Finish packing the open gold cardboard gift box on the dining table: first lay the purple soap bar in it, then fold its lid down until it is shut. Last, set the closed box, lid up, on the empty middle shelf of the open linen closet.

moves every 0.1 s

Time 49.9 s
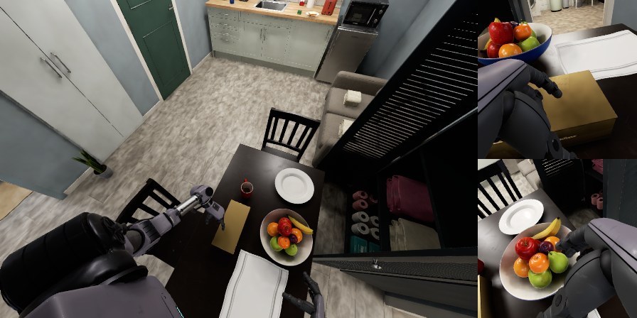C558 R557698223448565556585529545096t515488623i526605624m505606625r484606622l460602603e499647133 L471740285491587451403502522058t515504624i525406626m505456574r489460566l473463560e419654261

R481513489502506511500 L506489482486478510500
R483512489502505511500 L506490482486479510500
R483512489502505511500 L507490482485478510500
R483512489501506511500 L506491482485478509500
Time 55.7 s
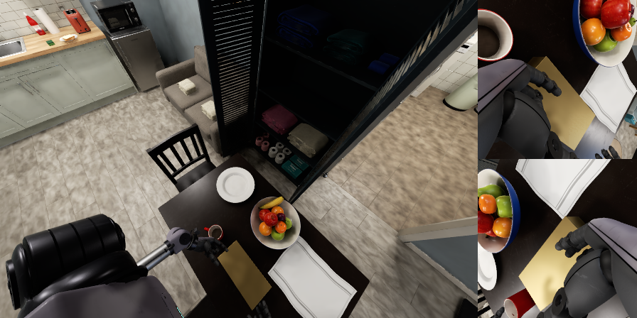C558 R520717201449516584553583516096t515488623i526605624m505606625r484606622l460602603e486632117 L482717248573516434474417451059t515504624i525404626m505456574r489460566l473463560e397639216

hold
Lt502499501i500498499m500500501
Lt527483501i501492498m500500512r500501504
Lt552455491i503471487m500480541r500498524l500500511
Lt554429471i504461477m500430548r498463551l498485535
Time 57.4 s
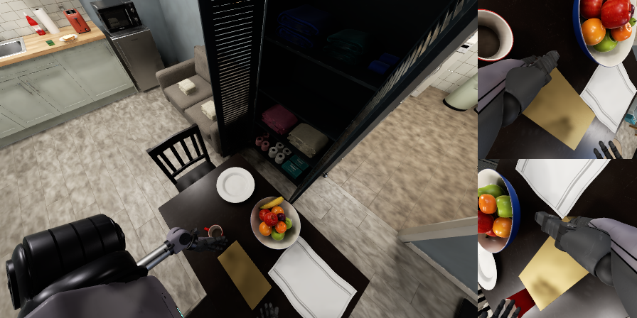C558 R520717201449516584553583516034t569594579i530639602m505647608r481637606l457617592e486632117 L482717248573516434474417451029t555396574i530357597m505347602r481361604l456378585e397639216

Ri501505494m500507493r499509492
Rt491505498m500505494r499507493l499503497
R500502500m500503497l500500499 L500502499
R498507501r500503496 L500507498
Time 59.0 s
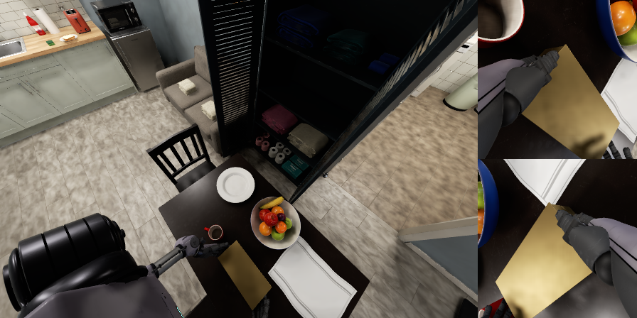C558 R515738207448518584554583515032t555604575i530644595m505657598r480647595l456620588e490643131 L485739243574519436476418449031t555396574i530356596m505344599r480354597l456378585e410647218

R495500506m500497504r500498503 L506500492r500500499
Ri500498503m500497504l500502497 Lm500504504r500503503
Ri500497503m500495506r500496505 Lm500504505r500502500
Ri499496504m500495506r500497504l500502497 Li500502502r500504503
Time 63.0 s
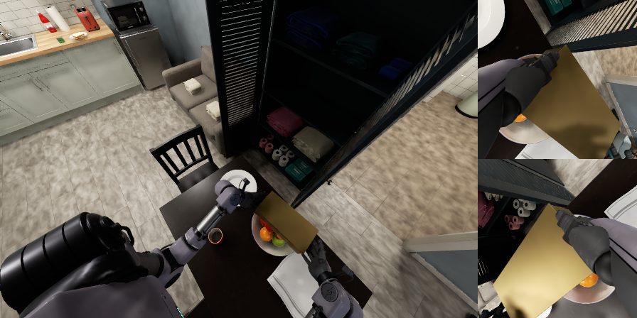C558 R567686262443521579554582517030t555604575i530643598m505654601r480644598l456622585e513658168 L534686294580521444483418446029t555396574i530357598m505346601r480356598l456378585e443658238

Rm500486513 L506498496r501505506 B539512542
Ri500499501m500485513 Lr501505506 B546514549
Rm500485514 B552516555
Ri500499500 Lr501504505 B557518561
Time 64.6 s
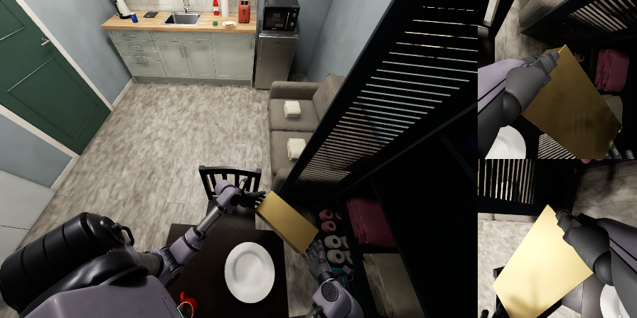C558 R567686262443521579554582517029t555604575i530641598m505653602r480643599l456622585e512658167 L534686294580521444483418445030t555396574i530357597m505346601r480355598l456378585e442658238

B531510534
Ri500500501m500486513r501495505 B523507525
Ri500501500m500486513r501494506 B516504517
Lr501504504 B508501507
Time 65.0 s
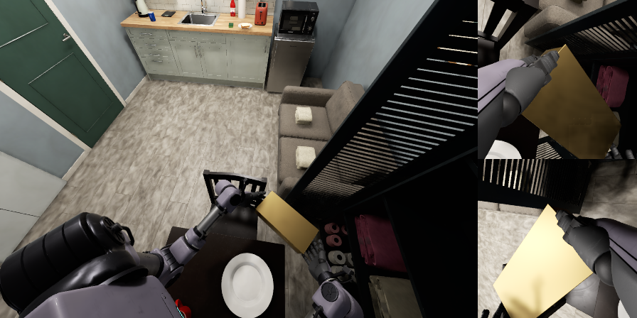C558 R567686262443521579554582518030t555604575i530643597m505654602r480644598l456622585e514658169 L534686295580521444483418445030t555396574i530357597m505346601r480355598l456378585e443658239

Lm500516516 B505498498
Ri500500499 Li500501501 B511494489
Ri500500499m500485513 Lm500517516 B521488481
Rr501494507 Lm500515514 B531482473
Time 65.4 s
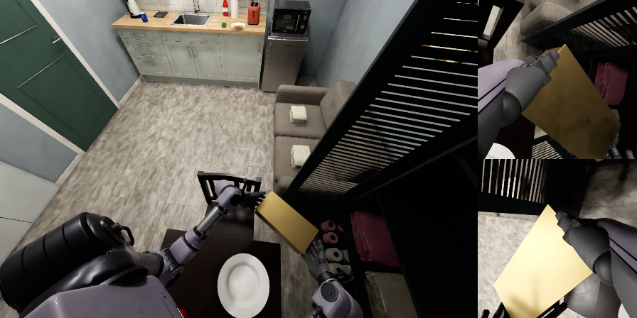C558 R567686262443521579554582517029t555604575i530642599m505653602r480643598l456622585e512658169 L534686294580521444483418446030t555396574i530357597m505346601r480355597l456378585e441658239

Ri500501498 B539477466
Ri500502497m500485513r501495506 L507498495496502496500m500516515r501505505 B547473460
Rm500485514r501497504 Lm500517516r501505505 B552470456
Lr501505506 B555467452
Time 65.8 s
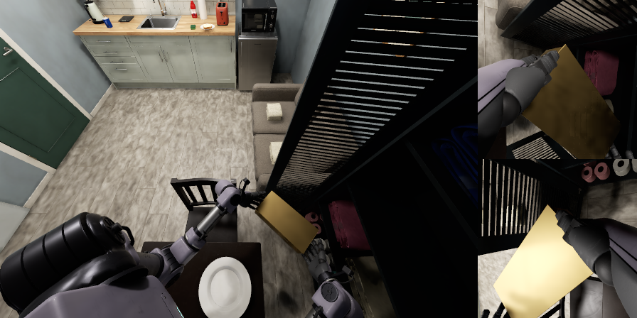C558 R567686262443521579554582518029t555604575i530642599m505653602r480644598l456622585e511658169 L534686295580521444484418446030t555396574i530357597m505346601r480356597l456378585e439658238

Ri500502496 Lm500518516 B557465449
Ri500502496m500486514r501495505 B556466450
Ri500502496 B555467451
Ri500502495r501495505 B553468453
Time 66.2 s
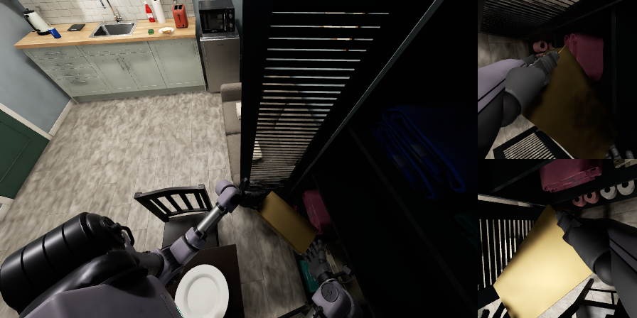C558 R567686262443521579554582518030t555604575i530643597m505654601r480645598l456622585e511658169 L534686294580521444484418446029t555396574i530358597m505347602r480356598l456378585e439658238

Ri500503495m500486514r501496504 B549470457
Ri500503495m500486514 Li500500501r501504504 B542475463
Ri500499501m500486514 L503499494m500517515 B534480470
Ri500498504m500486514 Li500499500 B525485477
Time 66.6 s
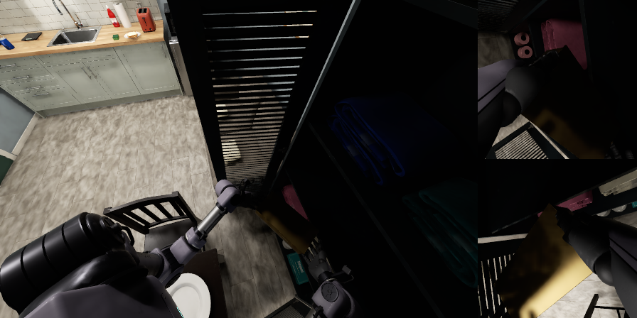C558 R568686262443521579554582518032t555604575i531645594m505655600r480646596l456622585e513658169 L534686294580521444483418446029t555396574i530357598m505347602r480356599l456378585e441658239

Lr501503503 B517490485
Rm500485514r501494507 Li500503503
Ri500498502m500485515 Li500499499
Ri500497503m500483516 Li500499498
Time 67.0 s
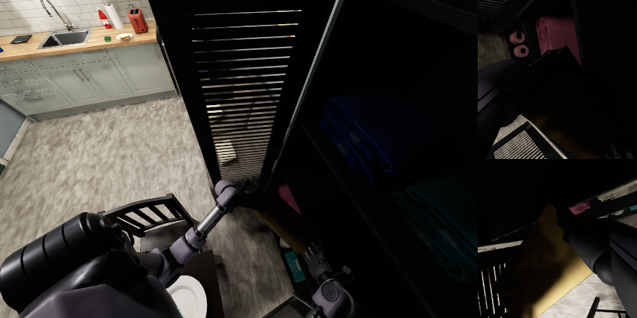C558 R567686262443521579554582517031t555604575i530644596m505655600r480646597l456622585e514658170 L534686294580521444483418446029t555396574i530358598m505347602r480357599l456378585e443658240

Rm500482516 Li500498497
Ri500499500m500482516r501494507 Li500501500m500516515r501502503
Rr501494506 Li500500499
Rm500483515r501495505
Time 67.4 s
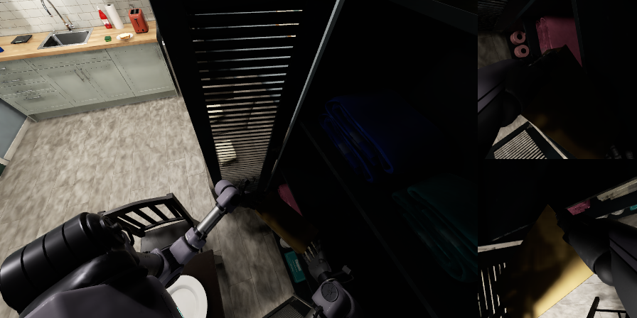C558 R567686262443521579554582517029t555604575i530642597m505653602r480644598l456622585e514658170 L534686294580521444483418446030t555396574i530357596m505346601r480355597l456378585e443658239

Ri500501500 Li500501501r501503503
Rm500483515 Lr501504504
Lm500518517r501503503
Lm500519517r501504504
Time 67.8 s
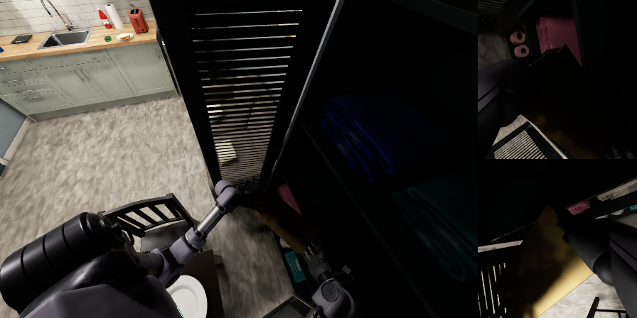C558 R567686262443521579554582517030t555604575i530643597m505653602r480644598l456622585e514658170 L534686294580521444483418446030t555396574i530357596m505346601r480355597l456378585e443658239

Li500501502 B494503505
B483509515
Lr501504504 B469515527
Rr501496504 Lm500519516r501504505 B458519537
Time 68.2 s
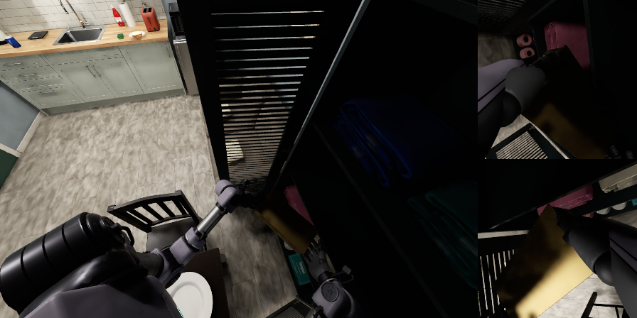C558 R568686262443521579554582517030t555604575i530643597m505653602r480644598l456622585e516658170 L534686294580521444483418446029t555396574i530357597m505346602r480356598l456378585e446658241

Li500500501 B450523543
B446525547
Rm500483516 Li500499499r501503503 B446525547
Li500501501m500519516 B449523544
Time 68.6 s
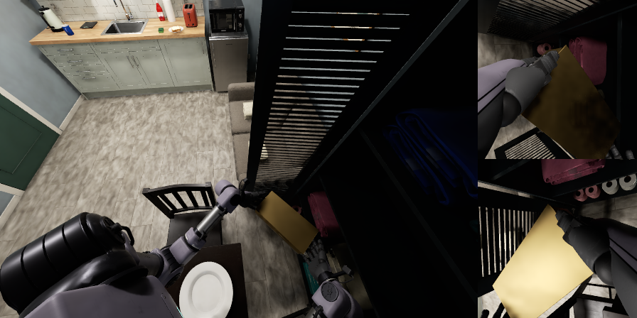C558 R567686262443521579554582517030t555604575i530643597m505654602r480644598l456622585e516658170 L534686294580521444483418446029t555396574i530357597m505347602r480356598l456378585e447658241

Li500500499m500519517 B456520539
Lr501502503 B466516530
B479510519
Lm500519517
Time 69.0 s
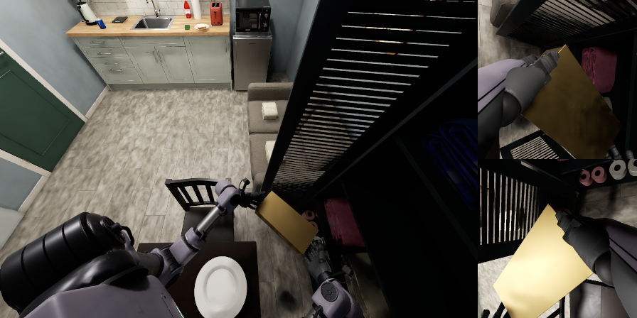C558 R567687262443521579554583517030t555604575i530643597m505654602r480644598l456622585e514658170 L534687294580521444484418446030t555396574i530357596m505346601r480355597l456378585e444658240

Rr501496505 B505497496
Li500500501 B517491486
B528485476
Rr501496504 B537480468
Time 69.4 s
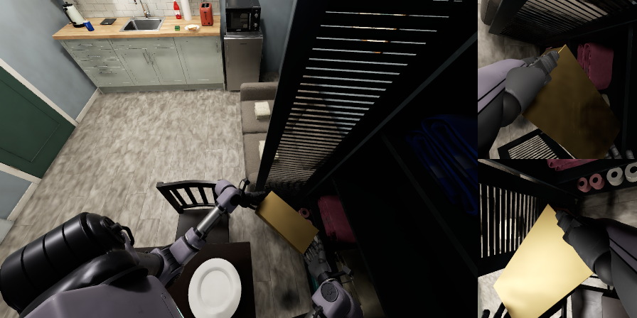C558 R567686262443521579554582517030t555604575i530643597m505654602r480645598l456622585e512658169 L534687294580521444484418446030t555396574i530356597m505346601r480355597l456378585e440658238

Rm500482516 Lm500520518 B544475461
Li500499499 B549471457
Li500500499 B553469453
Li500500499 B556467450
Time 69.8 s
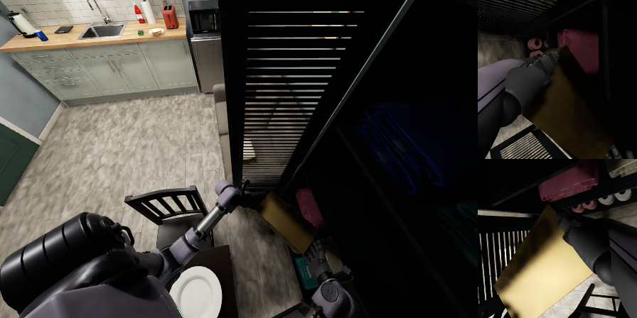C558 R567686262443521579554582518030t555604575i530643597m505653602r480644598l456622585e511658169 L534687294580521444484417446030t555396574i530356596m505346601r480355598l456378585e439658238

Rm500482516 Li500501500 B554468452
Li500501501m500521518 B550471456
Lr501504503 B545474460
B539478466
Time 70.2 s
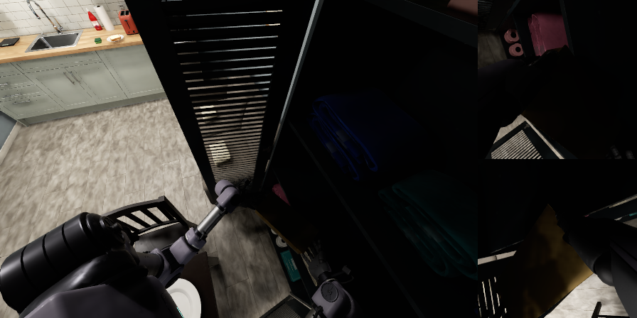C558 R568686262443521579554582518030t555604575i530643597m505654602r480644598l456622585e512658169 L534686294580521444483418446029t555396574i530357597m505347602r480356598l456378585e440658238

Lr501502501 B529484475
Rr501497504 Lr501503503 B518490484
B507496493
hold
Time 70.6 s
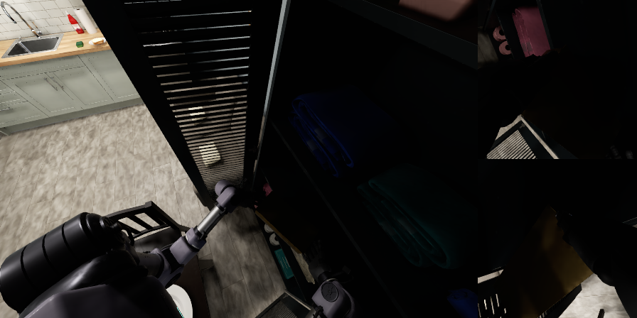C558 R568686262443521579554582517030t555604575i530643597m505654602r480645598l456622585e514658170 L534686294580521444483418446029t555396574i530357597m505347602r480356598l456378585e443658240

hold
Rr501497503
Rm500481516r500498503
Lr501503504
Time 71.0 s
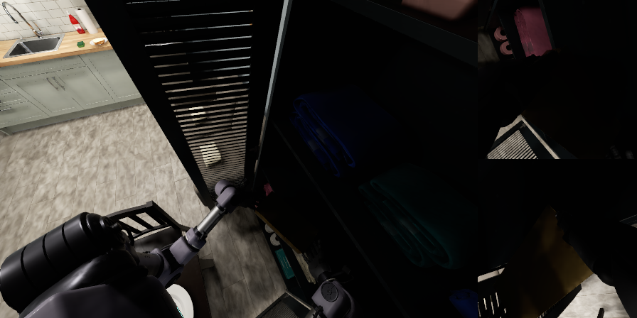C558 R567686262443521579554582517030t555604575i530643597m505654601r480645597l456622585e514658170 L534686294580521444483418446029t555396574i530357597m505347602r480356598l456378585e443658239

Lr501503504
Ri500499501 Lr501503504
Lr501502502
Ri500499500m500481517
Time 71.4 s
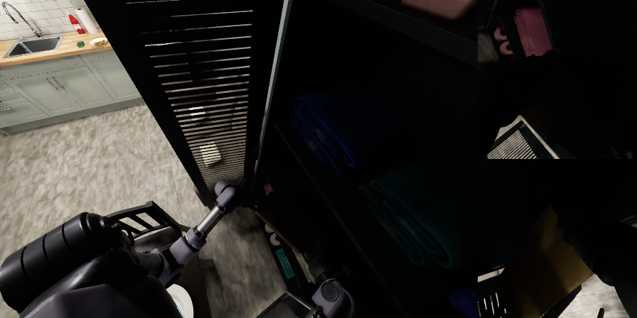C558 R567686262443521579554582517030t555604575i530643597m505654601r480645597l456622585e514658170 L534686294580521444483418446029t555396574i530357597m505347602r480356598l456378585e443658239

R496498506i500500499 L507498496
R501498508504500503500 L512498500497504496500r501502503
R508499511504502503500 L519498505496506496500
R518499517504505503500r501497503 L531497513496508496500
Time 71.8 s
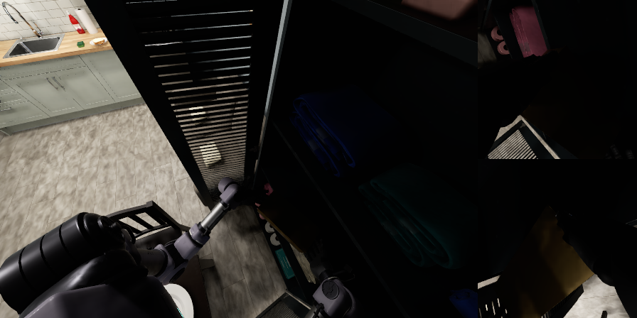C558 R571687264446521582555582515030t555604575i530643596m505653602r480645597l456622585e515658171 L538687297578520441481417447029t555396574i530357597m505347602r480356598l456378585e446658243

R527499521504507503500r501497502 L541498518497510496500
R533499524505506503500m500481517 L547498521497510496500r501501501
R536500525504505503500i500500501r501496502 L550499521497509496500
R535501524504504503500r501496503 L549500520497508497500
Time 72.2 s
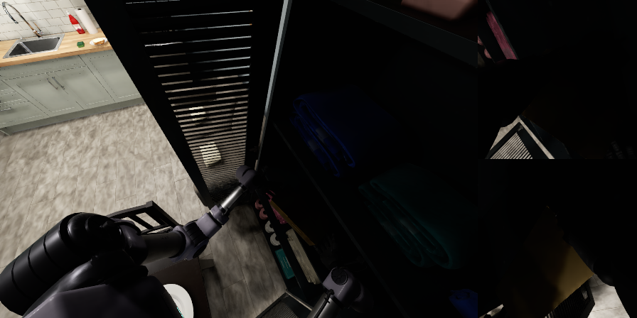C558 R587687272455520587556582510030t555604575i530644597m505653602r480644597l456622585e525657177 L556687307571520432475418449029t555396574i530357597m505347602r480356599l456378585e462654259

R532502523504503503500r500498501 L547502518497507497500m500519517
R527504521504503503500r500501500 L545503516497506497500
R523505519 L541504513497505497500
R514509515504501503500r501497504 L531507508r501500500
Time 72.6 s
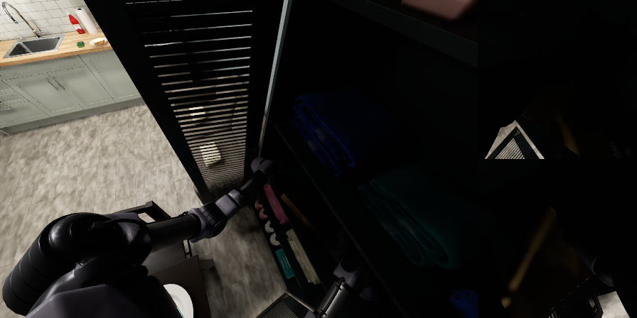C558 R599690278459520589556582507030t555604575i530643597m505654602r480645596l456622585e536655183 L572690316567520428472418451029t555396574i530357597m505346602r480356598l456378585e478645274

R507510511r501498503 L523510503496503497500
R500511507r501497503 L514512498496503498500
R497511506r501497503 L508513495m500520518
R496510506r501497504 L505512493
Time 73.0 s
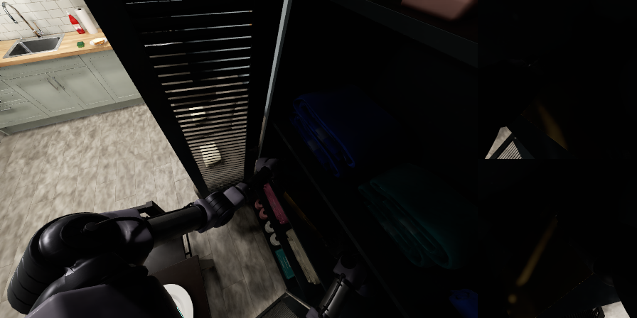C558 R601696279460520590556583507030t555604575i530643597m505653602r480644598l456622585e539654185 L575695318566520428472417451029t555396574i530357597m505346602r480355597l456378585e485637281

R496508506r500498503 L504511492
R496505506r501498503 L505507493m500520517
R495505506 L503506491
Rm500484514
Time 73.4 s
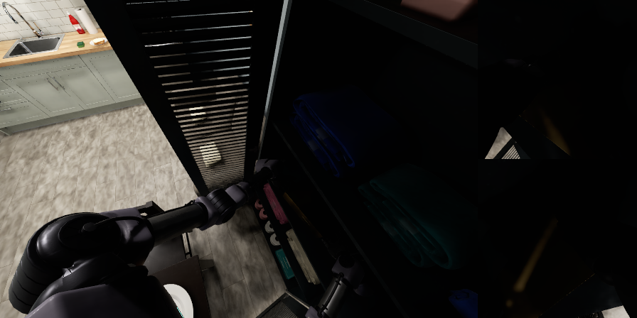C558 R601698279461521590557582506028t555604575i530643597m505651605r480642600l456622585e539654185 L576698319567521429472418449027t555396574i530357597m505351606r480356598l456378585e486636283

R494503506m500485513 Lr500500499
R494502506m500486512r500501500
Rr500501499 L503502488494503497500m500513511r500499499
Rm500487512 Lm500512510
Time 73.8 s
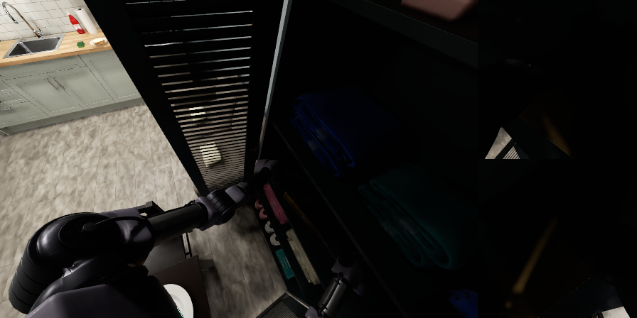C558 R602698279461521590558582506028t555604575i530643597m505651605r480643599l456622585e539654185 L576698320567522429472419449027t555396574i530357597m505351606r480355597l456378585e486636283

Rm500488511r500501498 Lm500511510
L502500488m500510509
R496500503m500488511 L501500491
R498500500 L499500494m500510510
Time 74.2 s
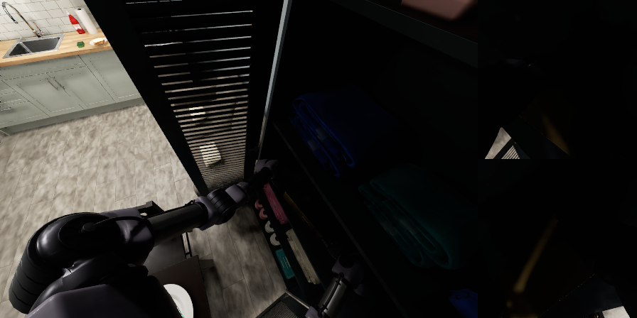C558 R602698279461520590557582506029t555604575i530643597m505651604r480644598l456622585e539654185 L576698319567521429472418450028t555396574i530357597m505349605r480355597l456378585e486636283

R501500496m500489510 L496500500m500510509
R504500491 L493499504m500509508
R506499489 L491499507m500509508
R506497488m500492507 L491498508m500506506
